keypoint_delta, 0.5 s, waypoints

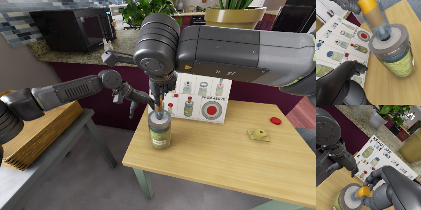R -5 253 321, -1 100 0, 13 0 99, 19, tips 15 29 125, 24 63 125, 6 63 125, -10 42 59, -22 40 53. L -82 405 411, 0 100 -2, -95 -1 -32, 96, tips 15 12 123, 21 -106 124, 4 -106 125, -13 -106 122, -28 -105 102. Base. Camera 511, -2 65 76, 100 3 0

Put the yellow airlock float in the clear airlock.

R500503500499500496500500505t500498500i500502500m500501500r500500500l500500500 L500500500t500500500i500500500m500500500r500500500l500500500
